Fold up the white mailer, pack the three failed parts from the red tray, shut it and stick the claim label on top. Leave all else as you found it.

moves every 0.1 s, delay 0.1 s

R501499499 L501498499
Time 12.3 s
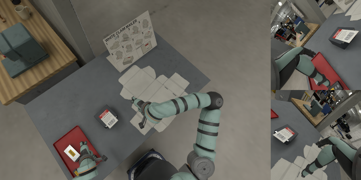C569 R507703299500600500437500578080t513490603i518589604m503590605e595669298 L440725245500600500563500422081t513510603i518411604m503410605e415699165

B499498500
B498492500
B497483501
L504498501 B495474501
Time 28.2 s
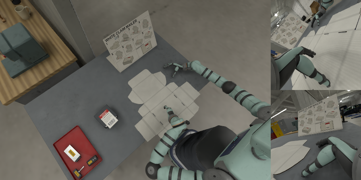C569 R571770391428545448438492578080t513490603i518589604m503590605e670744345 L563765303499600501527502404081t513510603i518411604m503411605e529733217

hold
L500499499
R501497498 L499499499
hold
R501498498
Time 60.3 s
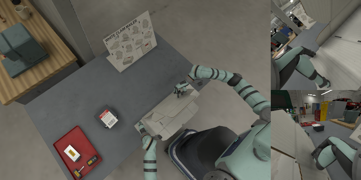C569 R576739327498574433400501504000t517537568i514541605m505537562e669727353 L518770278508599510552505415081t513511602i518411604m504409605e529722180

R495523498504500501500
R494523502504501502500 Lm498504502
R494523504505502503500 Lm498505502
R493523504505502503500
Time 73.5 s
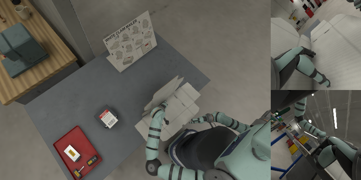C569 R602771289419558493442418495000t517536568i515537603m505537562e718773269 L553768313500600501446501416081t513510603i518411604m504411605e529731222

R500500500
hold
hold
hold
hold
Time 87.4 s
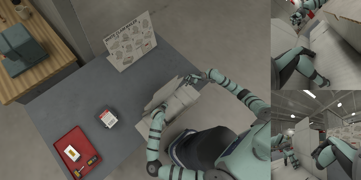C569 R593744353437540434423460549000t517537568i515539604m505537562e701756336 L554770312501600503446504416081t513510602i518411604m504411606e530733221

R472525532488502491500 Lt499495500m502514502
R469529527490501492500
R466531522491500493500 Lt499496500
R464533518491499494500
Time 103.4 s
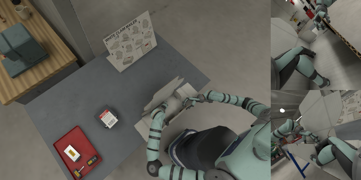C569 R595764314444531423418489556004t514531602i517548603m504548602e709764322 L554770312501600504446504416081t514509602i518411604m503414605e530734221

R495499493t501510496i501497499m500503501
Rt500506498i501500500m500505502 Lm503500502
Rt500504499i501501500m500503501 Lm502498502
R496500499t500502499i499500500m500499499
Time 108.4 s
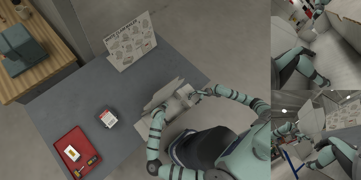C569 R611765328440537429420477556047t512509605i518569605m504569605e722760320 L555770312501600502445502416081t514510602i518411604m503406604e530733222

R514502499516504507500
R513501499516504507500 Lm501521503
R513502499516504507500 Lm501522503
R513502498516504507500
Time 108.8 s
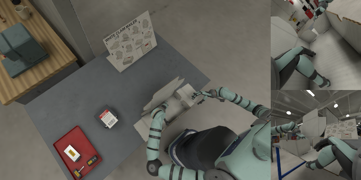C569 R617766328431546444428455552047t512509605i518569605m504569605e727764308 L555770312501600502445502416081t513510602i518411604m503407604e530733222

R513502498516504507500 Lm501522503
R513503498516504507500 Lt503496500m501523503
R513504499516504507500
R513505499516504507500 Lm501524502
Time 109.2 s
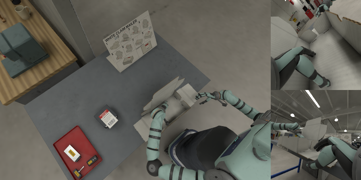C569 R623768328422550461437435543047t512509605i518569605m504569605e728767294 L555770312501600503445503416081t514510602i518411604m503408605e530733221

R513506500516504507500
R512507501516504507500 Lm501525502
R512509502516505507500
R512510502515505507500 Lt503495501m501525502
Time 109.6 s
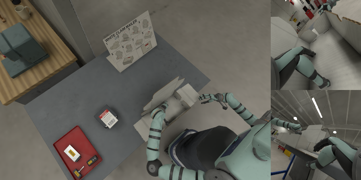C569 R629771329415548479448420529047t512509605i518569605m504569605e725770280 L555770312501600503445503416081t514510601i518411604m504408605e530733221

R511512504515504507500
R510514506516504508500e490503491 Lm501526502
R510516507516505508500e490503495 Lt503494502e503507500
R509518508515505507500e487505498
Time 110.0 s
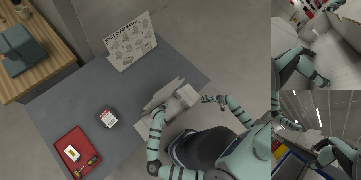C569 R634776332408540496460409511047t512509605i518569605m504569605e720772272 L555770312501600503445503416081t514510602i518411604m504409605e530733221

R505512506510503505500 Lm500525501
R501503502
hold
hold
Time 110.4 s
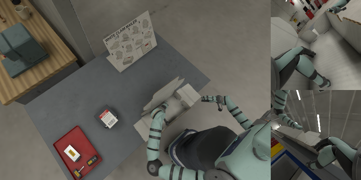C569 R637781335406534504466406502047t512509605i518569605m504569605e716774272 L555770313501600503445503416081t514510602i518411604m503411605e531734221

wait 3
R498499499 Lt503495501
Lm501523501
hold
hold
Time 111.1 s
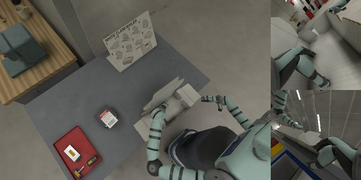C569 R636781334406534504466406502047t512509605i518569605m504569605e716774272 L555770312501600503445503416081t514510602i518411604m503411605e531734221

hold
Lt502496500m500522501
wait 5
Lm501521501
hold
Lt502495501
hold
hold
R496503495500503500500
R492507493500505500500t500497500i500503500m500503500
R490503501i500504500m500504500 Lt502495501m501520502
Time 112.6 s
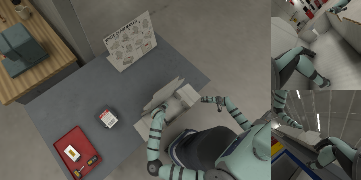C569 R635782333406534507466406503047t512509605i518569605m504569605e715774270 L555770312501600503445503416081t514510602i518411604m503411605e531734221

R490496510i500502500m500503500
R494489508500500499500t500495500i500505500m500505500
R498483502t500497500i500503500m499504500
R497473499500498498500t500494500i500506500m499509500e513496505 Lm501519502
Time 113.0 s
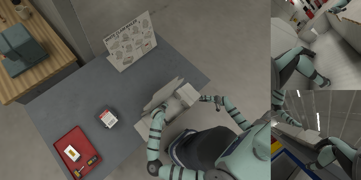C569 R633780335406534508466406503056t512505605i518574606m504573605e713775271 L555770312501600503445503416081t514509602i518411604m503412605e531734221

R495465497500496496500t500497500i500503500m499507500e526493516
R492463494499492492500t500493500i500506500m498512500e532490528 Lt501496501m501519502
R490465492499489490500t500496500i500503500m498508500e528489538 Lm501518502
R490472494500489491500t500493500i500507500m498512499 Lm502518502
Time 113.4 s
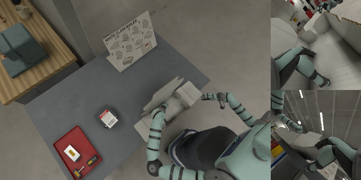C569 R630765333410543500457410500069t512499605i518580606m504581606e722772278 L555770312501600503445503416081t514509602i518411604m503412605e530734221

R490480496501491492500m498510499
R490484497501492492500
R490485497501492492500t501497499i500502499m499507498 Lt500496500m502517502
R488487499502492489500t501497499i500503499
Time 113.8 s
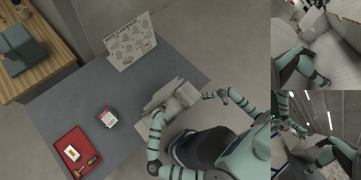C569 R627758331417554488446416492080t512493604i518586605m502590605e729767294 L555770312501600503446503416081t514509602i518411604m503412605e530734221

R486490503503492486500m500504499 Lm502516502
R485491505503492485500i500503499
R485492505503492485500t500499500m501497501
R486494505504493487500t500499500i500503499m501495502
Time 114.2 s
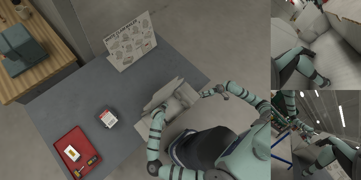C569 R621754332432571481432430481080t513491603i518587605m502595604e730758316 L555770312501600503446504416081t514509602i518411604m503412605e530734221

R486495506504494489500t500499500 Lm502516502
R486496506504494489500i500503499 Lt499496501m502515502
R487497505504494489500
R487497505504494490500
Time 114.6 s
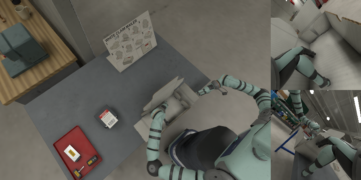C569 R616753335448583480423444470080t513489603i518589604m503590605e724748333 L555770312501600503446504416081t514510602i518411604m503412605e530734221

R486495505504494491500 Lm502514502
R479488502503495495500
R472481498501496499500
R470479496499496501500
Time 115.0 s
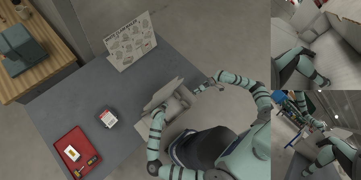C569 R608750337458589480421454461080t513489603i518589604m503590606e714741344 L555770312501600503446503416081t514509602i518411604m503412605e530734221

R470480496499496503500 Lt499496500m502513502
R474490493497494505500 Lt498496500
R479501489496492507500i500501500
R482507488496491508500t500506502i500496501m500498500
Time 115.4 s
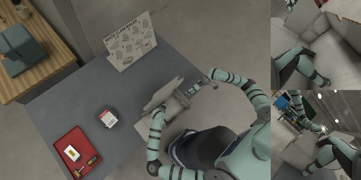C569 R596744334456586473427448455080t513489603i518589604m503590606e700740348 L555770312501600503446503416081t514509602i518411604m503411605e530734221

R482510488495492507500t500514503i500491502m501495500 Lm502513503
R482512488496495505500t500527504i499483504m501491501
R484513488t501529502i499481503m501488500
R487513490502500499500t500513500i500491501m501493500
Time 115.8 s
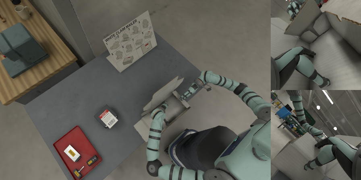C569 R589748328451579463437439452059t513508607i517577607m503583606e691748344 L554770312501600503446503416081t514509602i518411604m503411606e530734221

R490512493503501496500t500502500 Lm502513502
R494509496t499475496i501514496m500507499
R496505498501500499500t500474495i501515496 Lt498496501m502512502
Rt500478495i501515496m500505500
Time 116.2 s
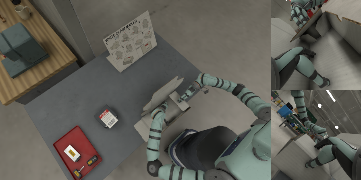C569 R586752326454582465435442451064t512503606i518579606m504581605e688749343 L555770312501600503446504416081t514509602i518411604m503411605e530734221

Rt500495499i500506499
Rt500503501i500498501m500501501
hold
Rt500503501i500496501 Lm503511502
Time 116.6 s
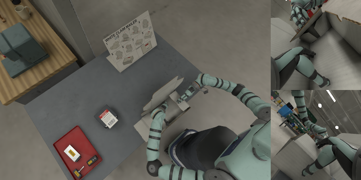C569 R586753326454582466435442451080t512492604i518587605m504584605e688750343 L555770312501600503446503416081t514509602i518411604m503411605e530734221

Rm499500500 Lt497496500
hold
Lt497497500
hold
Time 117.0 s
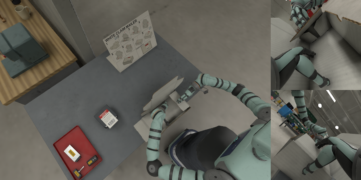C569 R586752326454582466435442451077t512494605i518584605m503584605e688750343 L554770312501600503446503416081t514509602i518411604m503411605e530734221

hold
hold
R496506499503499496500t500502500i500499500 Lm502511502
R493511498505498493500t500508501i500494501m500498500
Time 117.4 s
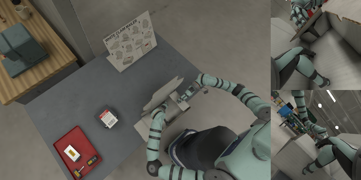C569 R585753326454582466435443450077t512494605i518584605m503585605e688750343 L555770312501600503446503416081t514509602i518411604m503411605e530734221

R494510498506499492500t501520502i499486502m500493500
R496508498506500492500t501523501i499484502m500491500
R498511499506500492500t501524499i499483500m500491500
R499515499506500492500t501516499i499489500m500496500 Lt497497500m503510502
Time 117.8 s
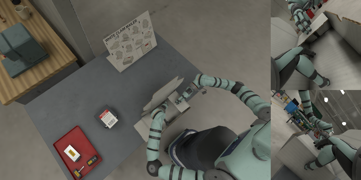C569 R584757325465589473430455445060t513505606i518577607m503578605e684746346 L555770312501600503446503416081t514509602i518411604m503411605e530734221

R498515499505500492500t501507500i500494500m500501500
R497512499505500493500t501498500i500501500m500504500
R497508499505500493500t500494500i500504500m500505500
R499506499505500493500t500499499i500500499m500499500
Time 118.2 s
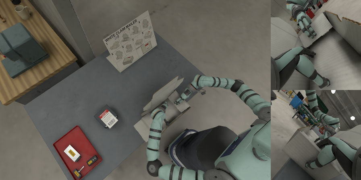C569 R584762326475595481425469442055t513508606i517574606m503578605e682742348 L555770312501600503446503416081t514509602i518411604m504411605e530734221

R500503500506500493500 Lt496496501
R501503500506500492500
R501503501506500492500t500503500i500496500m500497500 Lt496496501
R500502501507500492500t500504500i500495500m500496500
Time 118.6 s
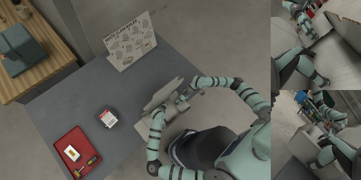C569 R585764326486598489422483440055t513508605i517574605m503576605e679738350 L554770312501600503446503416081t514509602i518411604m504411605e530734221

R500502500507500492500i500495500
R501502500506500491500t500503499i500495500m500496500
R501502501506500491500t500504499i500495500m500496500
R501501501506500492500t500504499i500494500m500495500 Lt496497500m502510503
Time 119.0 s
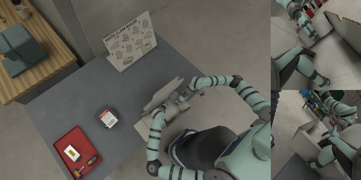C569 R586765327499600499421499439046t513512605i517570605m503572605e675733352 L554770312501600503446503416081t514508602i518411604m504410605e530734221

R501502501505500494500t500504500i500494500m500495500
R501503501t500504500i500494500m500496500
R501502502t500504499i500494499m500496499
R502501503498500502500t500505499i500495499m500496499
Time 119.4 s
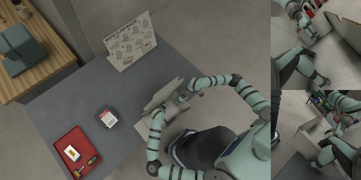C569 R586766327506600505421508439035t513517604i517564605m503566605e672730353 L554770312501600503446503416081t514508602i518411604m504410605e530734221

R503500503497500504500i500495500
R503499503496500505500t500503500m500497500 Lt495498500m502510502
R503499502496500505500t500502500i500495500
R502499502496500505500t500503500i500494499m500497500
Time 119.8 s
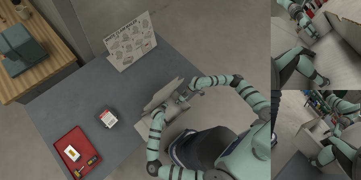C569 R587767328500600500421500439029t513521603i517562606m503563605e675732353 L554770312501600503446503416081t514508602i518411604m503410605e530734221

R502499502496500505500t500504500i500493499m500496500
R502499502496500505500t500505499i500492498m500496499
R502499502496500505500t500506498i500491498m500495499 Lt495497500
R501499502497500504500t500506498i500491498m500495499
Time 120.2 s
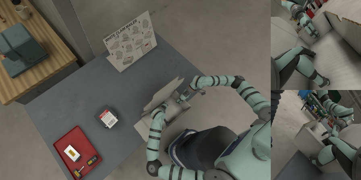C569 R588766328492600494421490439021t513526603i517559605m503560605e679735352 L554770312501600503446503416081t514508602i518411604m503410605e530734221

R501498502498500503500t500506499i500491499
R501498501498500503500t500506499i500491498m500496499
Rt500507498i500491497m500496499
Rt501508498i500489497m500495499
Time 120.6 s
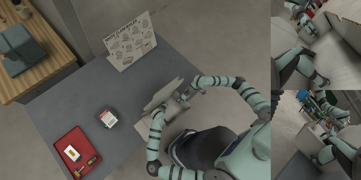C569 R588766329488599491422485439013t513530602i518556605m503557604e682737351 L554770312501600503446503416081t514508602i518411604m503410605e530734221

Rt501509497
Rt501510497i499488497m501495499
Rt501512496i499487496m501494499
Rt501513495i499486495m500493498
R500499500500500499500t501515494i499485495m500493498 Lm503510502
R499499500503500495500t502516494i499485495
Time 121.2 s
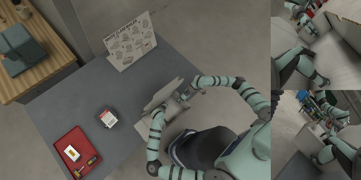C569 R588766329487599491422485439011t514530603i518554605m504555605e682737351 L554770312501600503446503416081t514508602i518411604m503410605e530734221

R498500499507500490500t502517493i499484494m500493497
R497500498509500488500t502518492i500489496m500494498
R497500498509500488500t502519492i500488496
R498500499504500494500t502520491i500488495 Lt494497500
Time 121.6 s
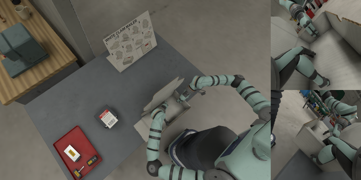C569 R588767329500600500421500439004t513532602i517549604m503550603e676732353 L555770312501600503446503416081t513509602i518411604m503411605e530734221

R499499500498500502500t503522490i499486495m500495499
R500499501496500506500t503524488i499486494m500494498
R500500500495500506500t503526487i498485494
R500500500495500506500t503527486i498483493m501492497 Lm503509502
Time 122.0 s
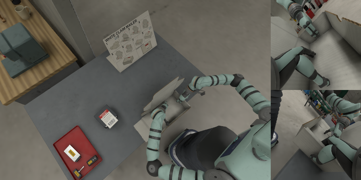C569 R588766329501600501421501439004t514532603i519548604m503549604e676731353 L555770312501600503446503416081t513509602i518411604m503411605e530734221

R500499501495500506500
R500499501495500507500t504528485i501482492e509513494
R499499501495500506500t504529484i502481491m500491496
R499499500497500504500
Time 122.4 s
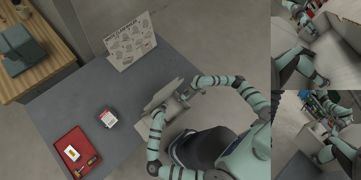C569 R589766329491599493422489439003t513533603i516549605m504549605e680736351 L555770312501600503447503416081t513509602i518411604m503411605e530734221

Rt504530482i499480489
Ri499479489m501490495 Lm503508502
hold
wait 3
R498499499503500496500t502521490i499486494m500493497 Lt494496500
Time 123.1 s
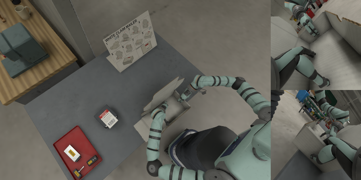C569 R588766329488599491422485439003t513533603i517548605m503549605e682737351 L555770312501600503447503416081t513509602i518411604m503411605e530734221

R497499499506500492500t500505498i500497499m500498499
R497495499506500492500t500499500i500501500m500501500
R497490499505500493500i501500500
R498480499503500496500i500501500m500501500
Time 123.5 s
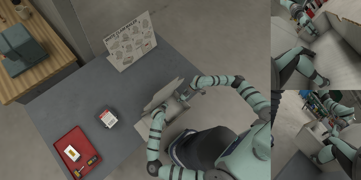C569 R588766329496600497421495439006t513531603i517550605m503550605e678733352 L555770312501600503447503415081t513509602i518411604m504410605e530734221

R499471500t500502499
R500466500t500497499i500504500m500505500
R501465501t500488500i500510500m500511500
R509477508t500480500i500515500m500515500 Lm502508503
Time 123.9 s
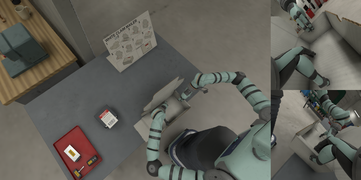C569 R588754329500600500421500439010t513529603i517551605m503552605e675725355 L554770312501600503447503415081t513508602i518411604m504410605e530734221

R516492513t500484501i500513500m500512500
R513503510t500491501
R504508504
R500510501 Lt494497500
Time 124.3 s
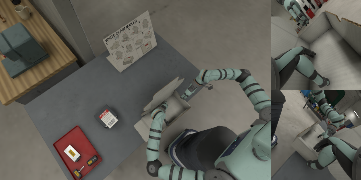C569 R593749332499600500421500438043t513511604i517567605m503567605e680721357 L554770312501600503447503416081t513508602i518411604m503410605e530734221

R499510500
R499509501i501501500m500501501
R500507501m501502501 Lm503509502
R500503501i501502501m501503502
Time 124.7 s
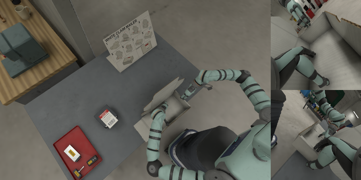C569 R593751332498600500421499438043t513510604i517567605m503566604e681723356 L555770312501600503447503416081t513508602i518411604m503410606e530734221

R500498501i501502501
R500492500
R501488502500501499500t500498500i500503500m500505501
R508489511495505500500t500495500i500504500m500505500
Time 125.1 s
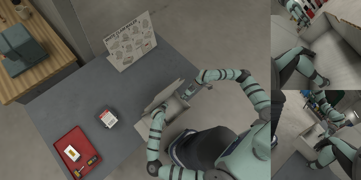C569 R593750333499600500421499439046t513510604i518569606m504569606e680722357 L555770312501600503447503416081t513508602i518411604m503410605e530734221

R517493520489510500500
R519495523486511500500m500501499 Lm503509502
R516496523486511500500
R513496522486511500500
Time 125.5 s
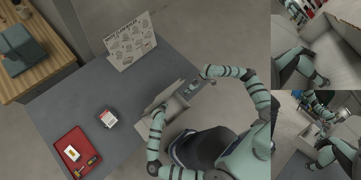C569 R599746339498599486414491449054t513506604i518572606m504573606e689720357 L555770312501600503447503416081t513508602i518411604m503410605e530734221

R510496521486511500500
R507497520485510500500
R505497519485510500500 Lm503508501
R502497518485510500500
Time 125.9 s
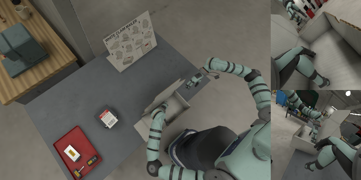C569 R604744348494593465407482467055t513506604i518573606m504573605e696721357 L555770312501600503447503416081t513508602i518411604m504410605e530734221

R500498517485509500500
R497498515485509500500
R494497514485510500500
R492497513486510501500 Lm503508503
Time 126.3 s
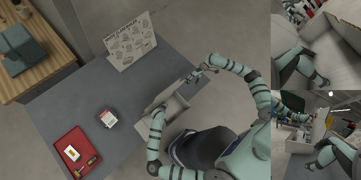C569 R604743355487583445404476486055t513505604i518573606m504573605e697723356 L555770312501600502447502415081t513509602i518411604m504410604e530734221

R490497512486510501500
R488497510486510500500
R486497509486511500500e490513496 Lt495497500
R483497508486511501500e488518494
